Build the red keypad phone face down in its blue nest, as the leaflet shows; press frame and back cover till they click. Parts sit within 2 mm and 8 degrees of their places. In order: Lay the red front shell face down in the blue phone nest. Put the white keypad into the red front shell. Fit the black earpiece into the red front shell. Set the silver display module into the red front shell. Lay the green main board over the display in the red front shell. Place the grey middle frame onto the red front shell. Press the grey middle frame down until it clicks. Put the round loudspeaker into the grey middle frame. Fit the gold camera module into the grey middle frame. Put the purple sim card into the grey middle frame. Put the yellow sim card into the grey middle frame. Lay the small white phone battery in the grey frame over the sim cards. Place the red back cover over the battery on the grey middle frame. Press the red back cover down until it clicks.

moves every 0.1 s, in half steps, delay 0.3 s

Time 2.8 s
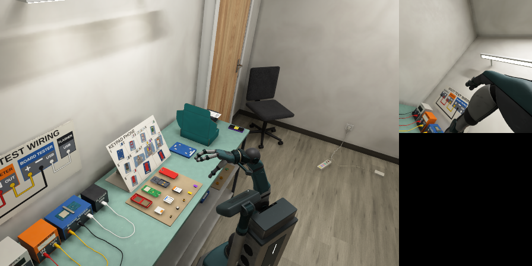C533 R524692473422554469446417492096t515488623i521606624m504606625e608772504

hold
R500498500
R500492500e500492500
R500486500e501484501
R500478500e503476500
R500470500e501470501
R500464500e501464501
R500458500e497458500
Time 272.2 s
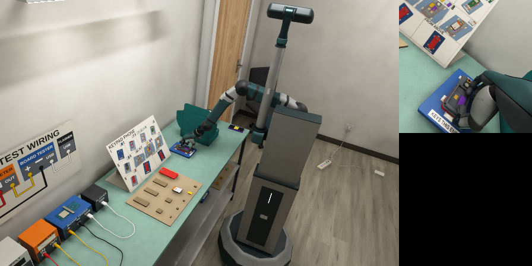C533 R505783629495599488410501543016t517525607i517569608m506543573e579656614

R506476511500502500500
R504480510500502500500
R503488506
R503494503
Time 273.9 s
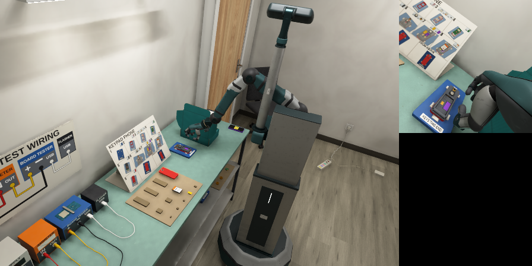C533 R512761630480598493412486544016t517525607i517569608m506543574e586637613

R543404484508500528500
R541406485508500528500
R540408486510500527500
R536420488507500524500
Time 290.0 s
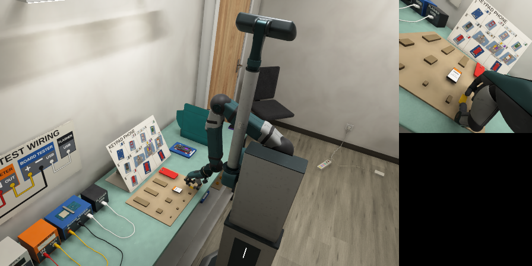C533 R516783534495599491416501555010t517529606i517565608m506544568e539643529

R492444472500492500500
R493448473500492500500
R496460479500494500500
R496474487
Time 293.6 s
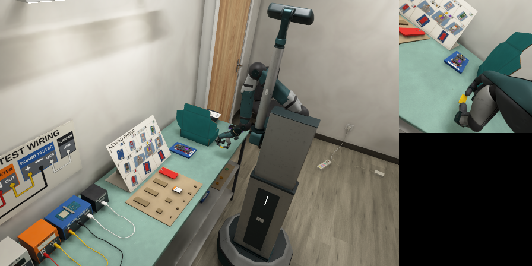C533 R564768618495599491415501553010t517529606i517565608m506544568e594628610

R487500501
R472502505500498500500
R449506508500496500500
R432508508500494500500
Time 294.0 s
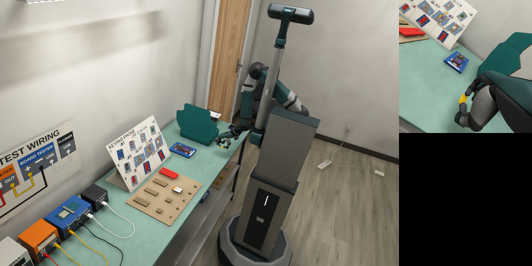C533 R564768618495599491415501553010t517529606i517565608m506544568e594628610

R415508510500494500500
R404508513500494500500
R399508514500494500500
R397508514
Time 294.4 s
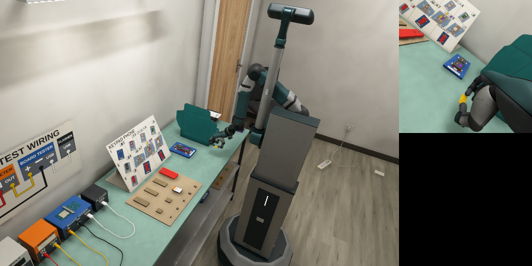C533 R552770619496599491413501550010t517529606i517565608m506544568e592630609

R397508514500496500500
R399508514501496501500i501497499
R399508514501496501500t500503499m500500499
R401510513501496501500
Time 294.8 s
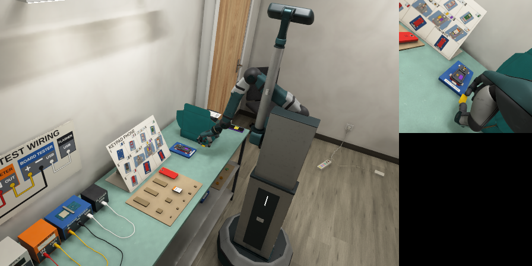C533 R531772623496599490412501547010t517529606i517565608m506544568e588635608

R414516512
R433522509501498501500
R463526505
R487528501
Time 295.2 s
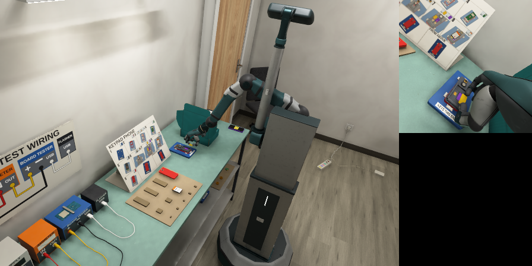C533 R510774625497599490410502544010t517529606i518565608m506544567e583644607

R500520500t500502500
R500512500
R500504500m500500501
Ri500498499
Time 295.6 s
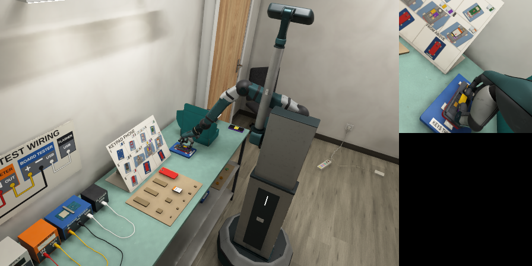C533 R503779626497599490410501543010t517529606i518565608m506544567e580653607

hold
hold
R501504496500500500500
R503510494
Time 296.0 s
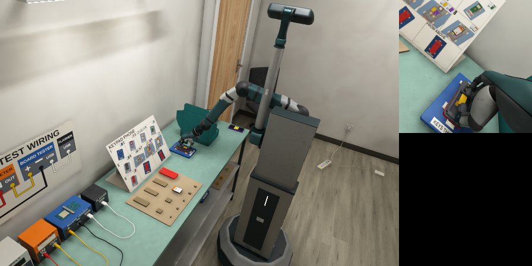C533 R503780626496599490410501543010t517529607i518564608m506544568e579655607

R503514494
R501512496
R501508499
R501504499
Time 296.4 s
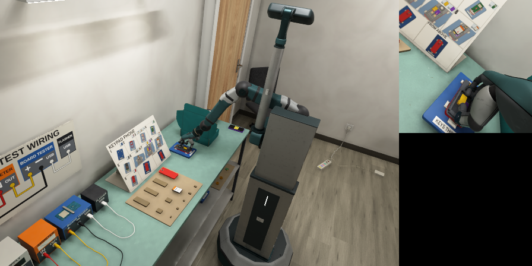C533 R503782626496599490410501543010t517529607i518564608m506544568e579655607

hold
hold
R500500500
hold
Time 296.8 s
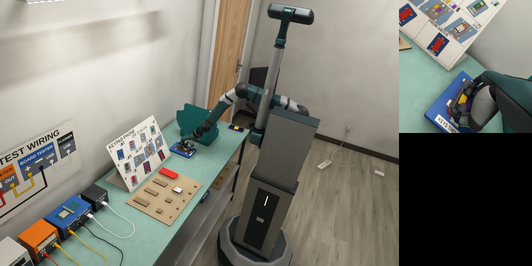C533 R504783625496599490410501543010t517529607i518564608m506544568e579657607

hold
R500500500
R499500501
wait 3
Rt500501499i500499499
Rt500501500i500499500
Rt500498500i500502500
Rt500496501i500504500
Rt500496500
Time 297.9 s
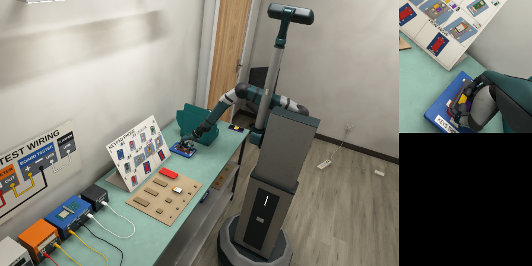C533 R503784625496599490410501543010t517529607i518564607m506544568e578657607

Rm500500503
Rt500499499m500500505
Rm500500505
R501496499
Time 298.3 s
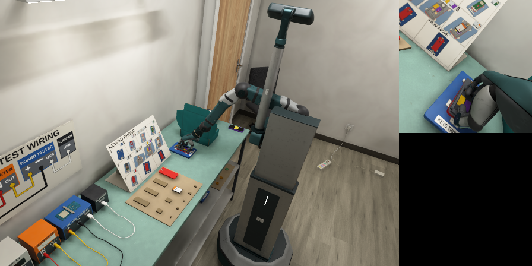C533 R503784625496599490410501543015t517526607i518568607m506544568e578657607

R503488500m500500502
R503480503500502500500i499500500
R503474509
R504474510500502500500
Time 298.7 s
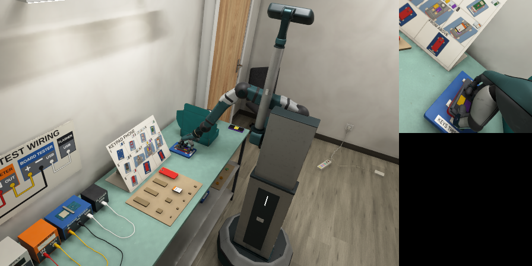C533 R503783625496599490410501543016t517525606i518568607m506544573e579657607

R506474511500502500500
R506480509
R504486507500502500500
R503494503
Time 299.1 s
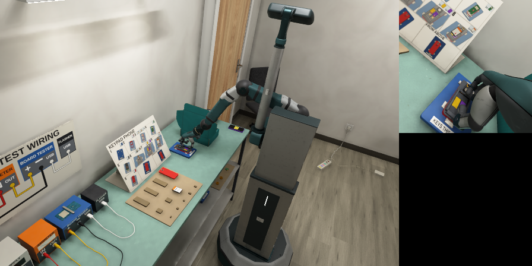C533 R504779627496599490410501544016t517525606i517568607m506544574e580653607

R501498501
hold
hold
R508488500501500504500t498489503i498512503
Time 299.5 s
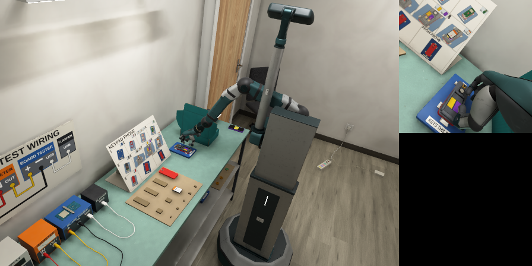C533 R505776628496599490411501545016t517525606i517568607m506544574e581650608

R517474500504500510500t498488505i498513505
R528454500507502518500t498489505
R540440500508502526500
R548428501511502531500
R552422499514502534500t500499500
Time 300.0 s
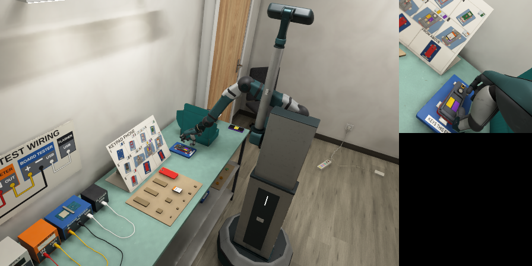C533 R506773628493599491411497545028t516517609i516577610m506544574e582647608

R554418501514502534500
R554418501514504534500
R551422501514504534500
R548428501512504533500
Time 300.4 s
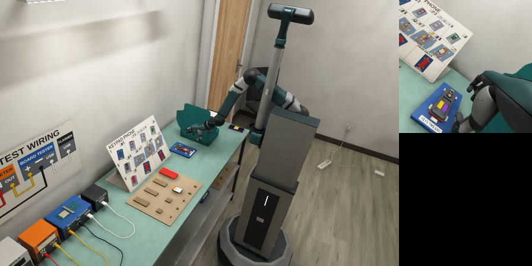C533 R515759629472596499415475546035t515512612i515581612m506544574e588635608

R540442500511502526500
R528456500508502520500
R517472500505502514500
R510484502504500507500
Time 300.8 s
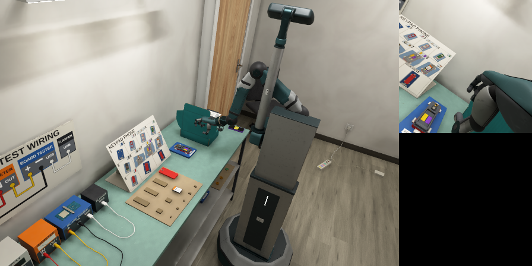C533 R525742629450586509425451544036t515512612i515581612m506544574e594625607

R504494501503500503500
hold
hold
hold
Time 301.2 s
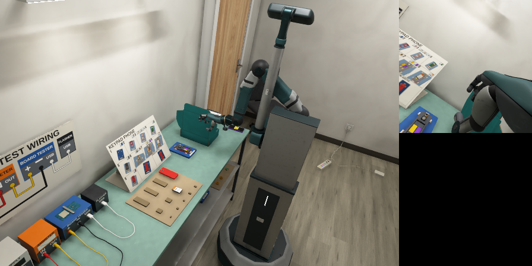C533 R529735630441580514431442542036t515512612i515581612m506544574e596623607

B498500500
B492500500
B482500501
R499500496 B471500502
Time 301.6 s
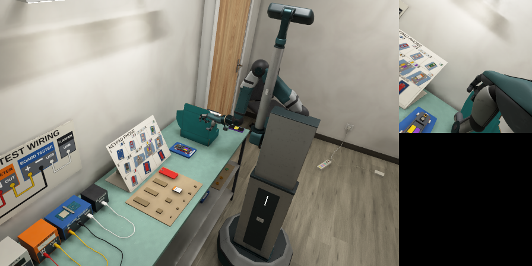C533 R529734630441579514431441542036t515512612i515581612m506544574e596623607

B462500502
B454500502
B447500503
B440500504
